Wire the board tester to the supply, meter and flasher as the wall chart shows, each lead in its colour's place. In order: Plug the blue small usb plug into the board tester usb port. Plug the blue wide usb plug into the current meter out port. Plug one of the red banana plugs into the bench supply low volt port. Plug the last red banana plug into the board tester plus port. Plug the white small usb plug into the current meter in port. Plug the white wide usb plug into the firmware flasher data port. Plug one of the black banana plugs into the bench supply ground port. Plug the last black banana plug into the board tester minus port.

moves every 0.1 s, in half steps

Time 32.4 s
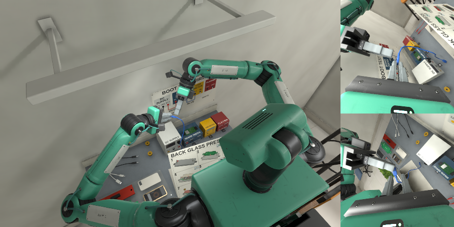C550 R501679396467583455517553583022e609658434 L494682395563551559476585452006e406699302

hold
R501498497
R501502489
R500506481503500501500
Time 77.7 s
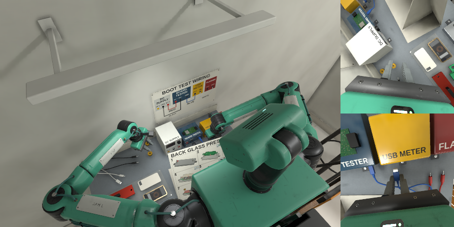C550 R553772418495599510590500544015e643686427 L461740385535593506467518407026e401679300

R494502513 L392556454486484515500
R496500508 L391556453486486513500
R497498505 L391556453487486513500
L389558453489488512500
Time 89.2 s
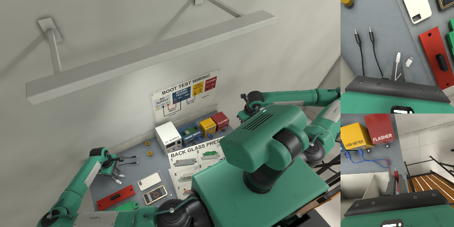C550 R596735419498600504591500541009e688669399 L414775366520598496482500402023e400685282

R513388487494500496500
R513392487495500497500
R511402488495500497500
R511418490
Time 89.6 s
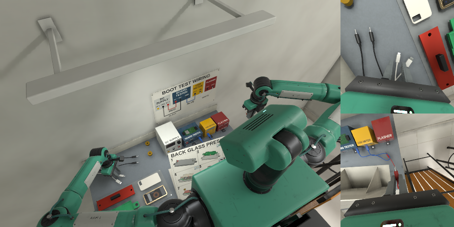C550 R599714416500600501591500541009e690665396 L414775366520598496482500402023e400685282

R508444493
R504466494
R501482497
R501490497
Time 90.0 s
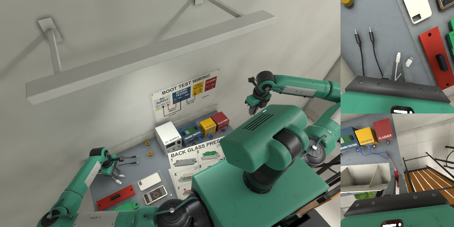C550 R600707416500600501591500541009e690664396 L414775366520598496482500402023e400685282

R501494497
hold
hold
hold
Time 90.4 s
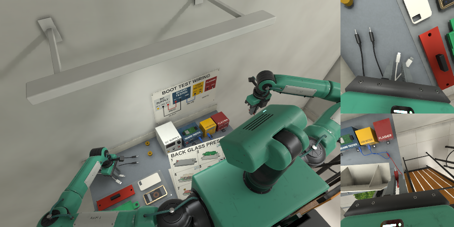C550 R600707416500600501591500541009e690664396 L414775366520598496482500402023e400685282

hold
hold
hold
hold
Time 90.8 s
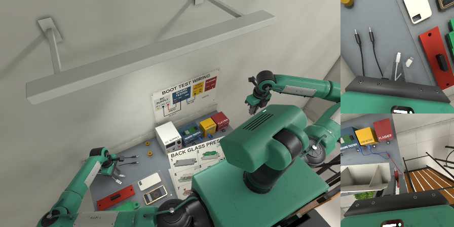C550 R600707416500600501591500541009e690664396 L414775366520598496482500402023e400685282

hold
hold
hold
hold
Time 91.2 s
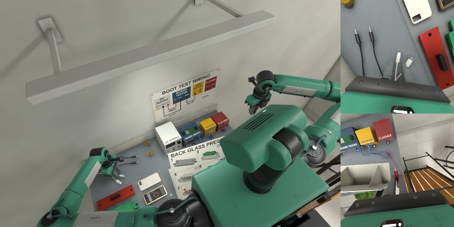C550 R600707416500600501591500541009e690664396 L414775366520598496482500402023e400685282

R512500485495500497500
R526500470490500495500
R536502456482500491500
R538502449475500487500
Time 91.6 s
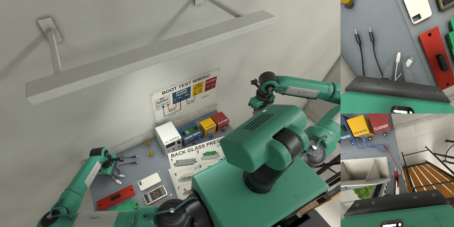C550 R605708409505600491591499541009e692664393 L414775366520598496482500402023e400685282

R540502449470500485500
R538502451470500485500
R539502453474500486500
R536502456479500488500
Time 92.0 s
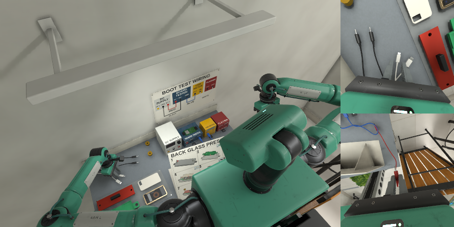C550 R613708399515595472591498541009e694666390 L414775366520598496482500402023e400685282

R526500466485500492500
R516500480492500496500
R509500489
R506500494
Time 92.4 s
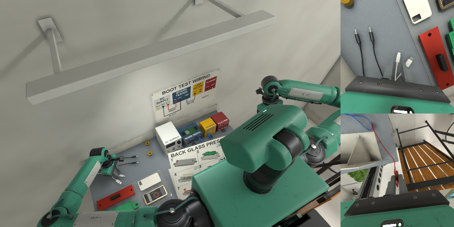C550 R616709395517593467591498541009e696666388 L414775366520598496482500402023e400685282

hold
hold
R501498496
hold
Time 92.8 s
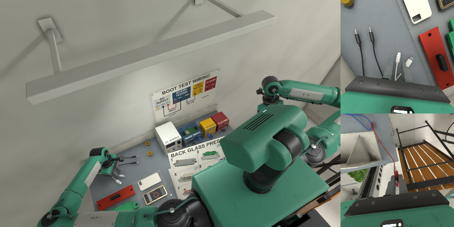C550 R616709395517593467591498541009e696666387 L414775366520598496482500402023e400685282

hold
hold
R512498511503490501500
R524496521508480504500
R531494528513470508500
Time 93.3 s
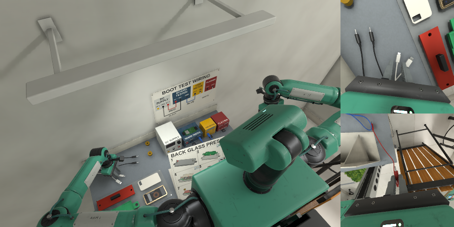C550 R618708397518594470588498547009e697667386 L414775366520598496482500402023e400685282

R533494529517460511500
R531494530515458514500
R529494530515460514500
R525496525511472509500
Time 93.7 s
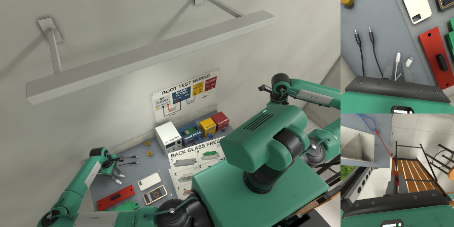C550 R625707404515598486571499570009e702668377 L414775366520598496482500402023e400685282

R517498518506482504500
R491504516501492504500
R464510519501498502500
R437518526
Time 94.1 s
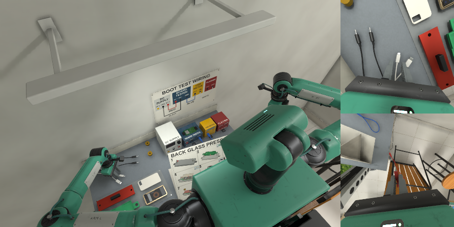C550 R623708408514598489566499576009e701668379 L414775366520598496482500402023e400685282

R416522533e442478596 Le501502502
R397528539e423476610
R388530542e409478611
R383538535e399488606
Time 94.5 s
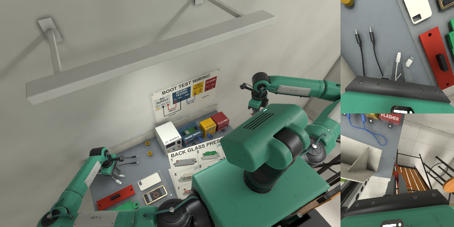C550 R603714417514598489566499575009e686663401 L414775366520598496482500402023e400685282

R381540528e396494597
R379544511501504504500e395502584
R380550496503508508500e399512570
R385554480504512511500e405518556
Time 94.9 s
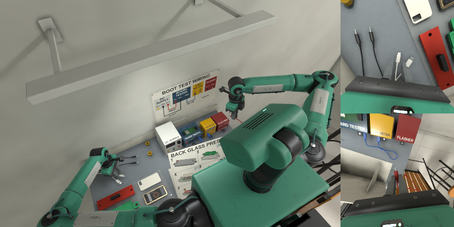C550 R578724421512599489568500574009e664663419 L414775366520598496482500402023e400685282

R389554470503516514500 Le499498504
R395556464504520518500
R400558462505522520500
R408566459505524520500
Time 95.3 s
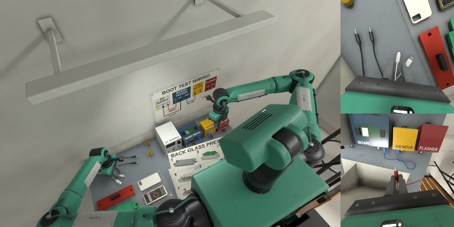C550 R555736414501600491576505564009e646668428 L414775366520598496482500402023e400684282

R414568459506524519500
R421574455506524519500
R426580451508522518500
R430584450507520515500
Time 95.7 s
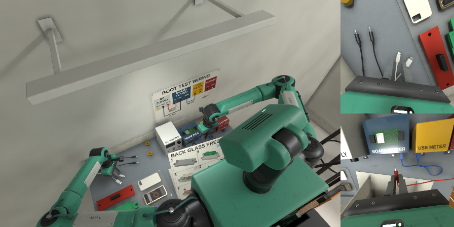C550 R537752405487599497585513551009e632680431 L414775366520598496482500402023e400684282

R435584452506516513500
R442576460503512509500
R451562474503508508500
R465540495
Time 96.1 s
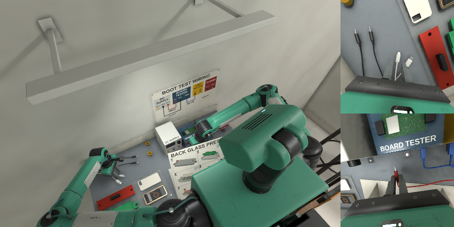C550 R524768398481598501588517544009e619693431 L414775366520598496482500402023e400684282

R477522514e478508499
R487508519
R494502515
R497500510
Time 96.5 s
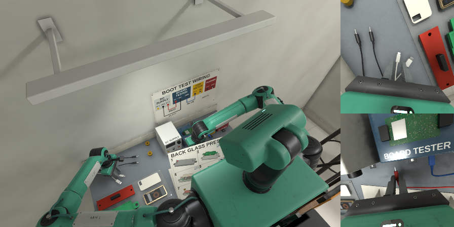C550 R520772401480598501588517544009e616694430 L414775366520598496482500402023e400684282

hold
R501498502
R501498502
hold
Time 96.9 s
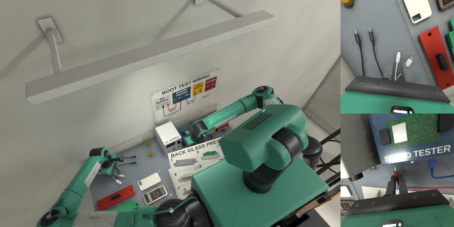C550 R520772401480598501588517544009e616694430 L414775366520598496482500402023e400684282

hold
hold
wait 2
R484500491
R464498482
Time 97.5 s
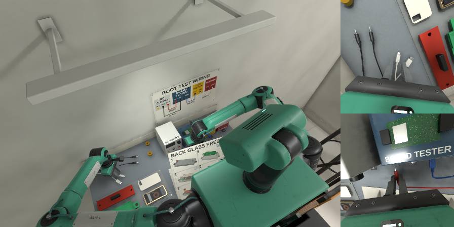C550 R518772401480598501588517544009e615695430 L414775366520598496482500402023e400684282

R453498474
R451498474501502502500
R464498481
R479498488
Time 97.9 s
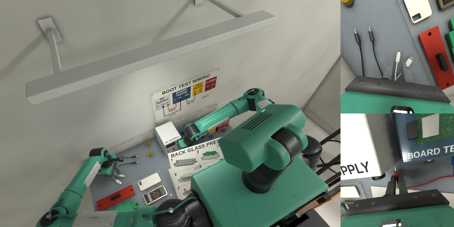C550 R509772396480598501588517543009e604697430 L414775366520598496482500402023e400684282

R491498492
R496498495
R499498496
R499498498
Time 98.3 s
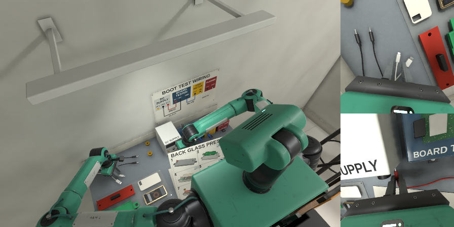C550 R507772396480598501588518543009e602698429 L414775366520598496482500402023e400684282

R499498498
hold
hold
hold
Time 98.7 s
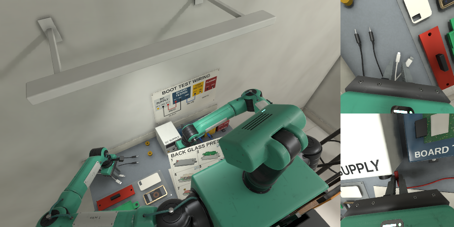C550 R506772395480598501588518543009e602698429 L414775366520598496482500402023e400684282

hold
hold
R503498501500498500500
R501498504
R499498509
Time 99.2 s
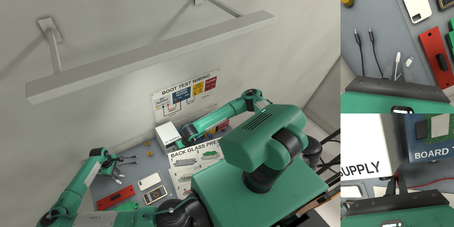C550 R506772396480598501588518544009e602698429 L414775366520598496482500402023e400684282

R497498510
R497500510
R497500510
R497498510
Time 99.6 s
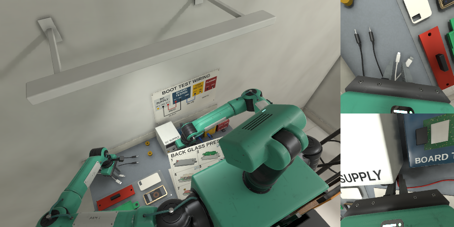C550 R506772398480598501588517544009e602697429 L414775366520598496482500402023e400684282

R496498512500500500500
R494500513
R494500515
R494500513
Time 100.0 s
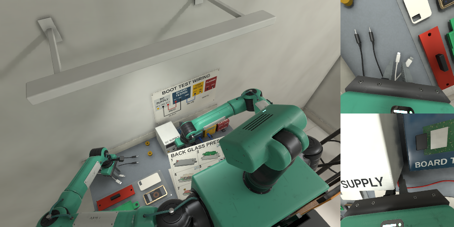C550 R505771400481598500588517544009e602697429 L414775366520598496482500402023e400684282

R493500517
R492498520
R491498522
R492498520
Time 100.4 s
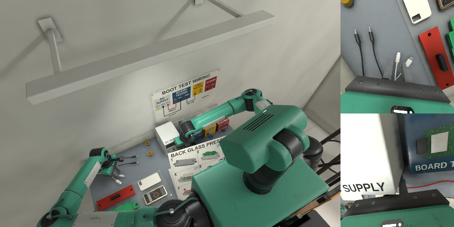C550 R504771401481598499588517544009e601697429 L414775366520598496482500402023e400684282

R489498525
R502500499500500500500
hold
hold
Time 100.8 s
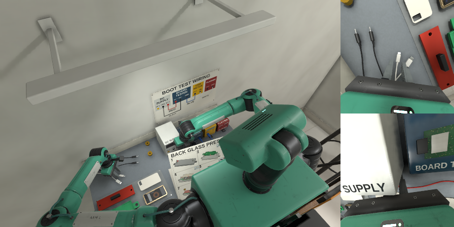C550 R504771401482598499588517544009e601697429 L414775366521598496482500402023e400684283

hold
hold
R502498499
R503498497
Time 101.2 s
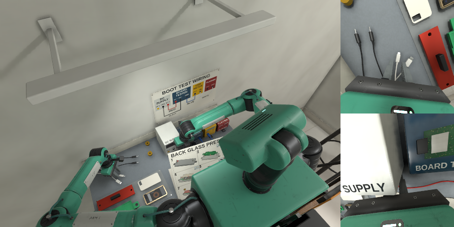C550 R504771401482598499588517544009e601697429 L414775366520598496482500402023e400684282

hold
hold
hold
R503498497500500500513
hold
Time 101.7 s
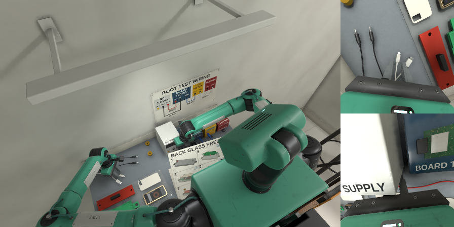C550 R504771401482598499588517544021e601697429 L414775366520598496482500402023e400684282

hold
hold
R504488499
R508470493501500502500
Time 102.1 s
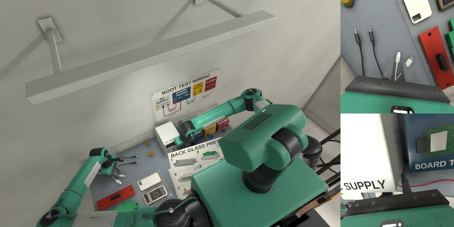C550 R505770400482598499588517544022e601697429 L414775366520598496482500402023e400684282

R526454495501498502500
R556452502501494502500
R585458515497498503500e591466512
R607468523494508502500
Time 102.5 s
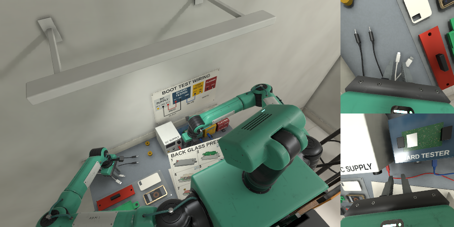C550 R518761402479598498587519545022e613691431 L414775366520598496482500402023e400684282

R610474526494524500500
R606482525492538496500
R595490525493550492500
R584496524494556489500e571492484
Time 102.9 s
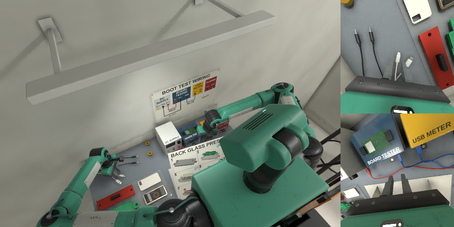C550 R539758407482598499597518516022e636688429 L414775366520598496482500402023e400684282

R575500521495558487500e555490488
R570506520495560485500e542494488
R570510519497562484500e533500487
R568514515498562482500e528502488
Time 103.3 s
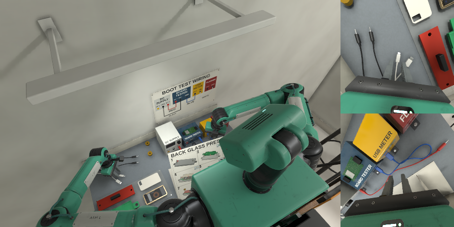C550 R553759411493600502596507472022e647687426 L414775366520598496482500402023e400684282

R567514511498562482500e526502489
R568516507498560482500
R571520505500558481500
R577522503500556481500
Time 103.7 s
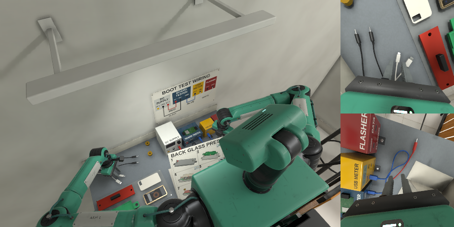C550 R568763413507600501575495434022e654688423 L414775366520598496482500402023e400684282

R583524501502552482500
R590526499508546485500
R589526500513536489500e553496469
R580526500516524492500e551494470
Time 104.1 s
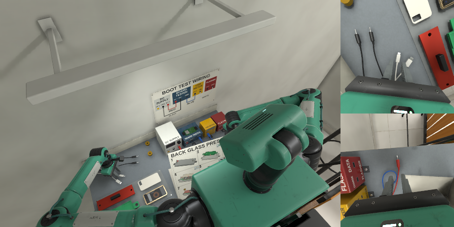C550 R586769413517599503551494414022e664688416 L414775366520598496482500402023e400684282

R560524503516512497500e540494476
R534522501512502498500
R515516501
R506510500
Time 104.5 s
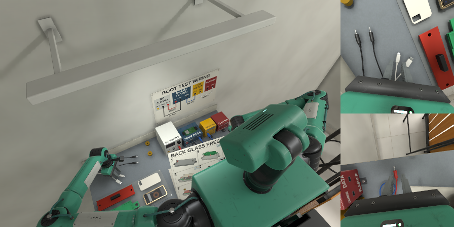C550 R592773414518598510548500412022e670688413 L414775366520598496482500402023e400684282

R504504499502500499500
hold
R501500497
hold
hold
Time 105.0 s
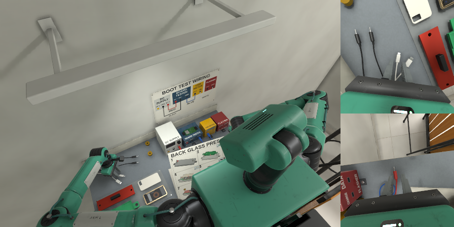C550 R593774414519598510548500412022e670688413 L414775366520598496482500402023e400684282

hold
R498500501
R496502499
R492504501
R492504501500498500500
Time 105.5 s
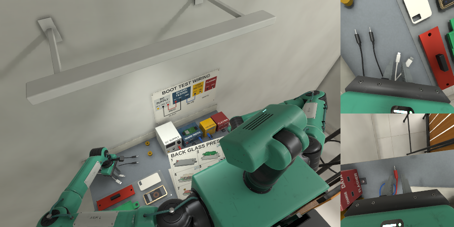C550 R591775414519598510548500412022e669689413 L414775366520598496482500402023e400684282

R494504500
R497504499
R502506499
R504506501
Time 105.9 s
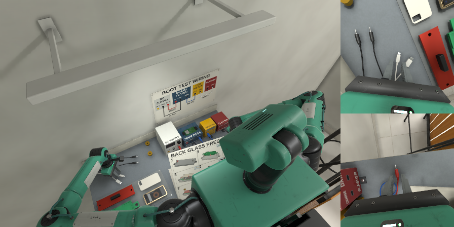C550 R591776414519598510549500413022e668690414 L414775366520598496482500402023e400684282

R506508500
R504508501
R504510501
R502510499
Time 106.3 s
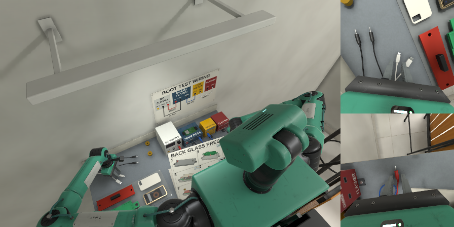C550 R591778415519598510549500413022e668690413 L414775366520598496482500402023e400684282

R501510497
R499508498
R497508499
R497508499
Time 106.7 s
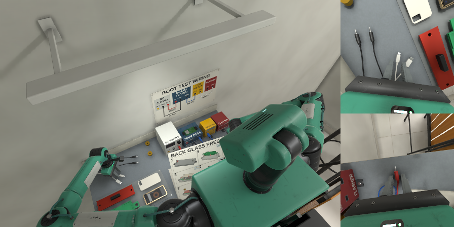C550 R591780415519598510549500413022e667691414 L414775366520598496482500402023e400684282

R499508498
R502498499
hold
R502500499
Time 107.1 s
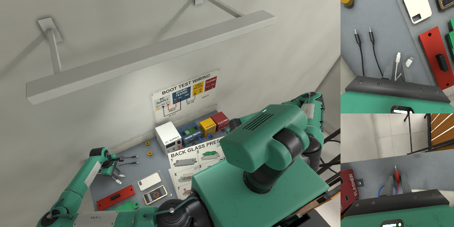C550 R591780415519598510549500413022e667692414 L414775366520598496482500402023e400684282

hold
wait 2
R501498497
R501498497500500500478
hold
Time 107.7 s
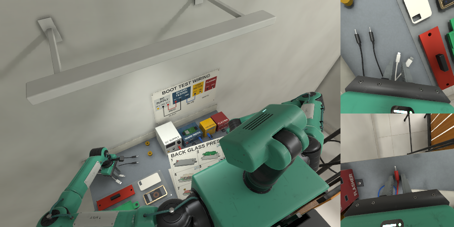C550 R591780415519598510549500413016e667692414 L414775366520598496482500402023e400684282

R502498499
hold
hold
hold
R501478497498500501500
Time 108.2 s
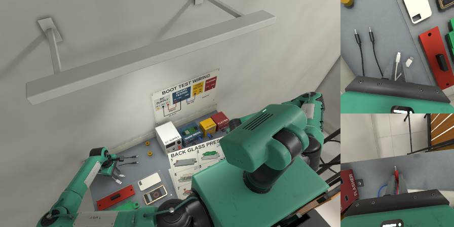C550 R591780415519598510549500413009e667692414 L414775366520598496482500402023e400684282

R497456497496500499500
R477442495489496493500
R456438496481492487500
R437442496477478487500
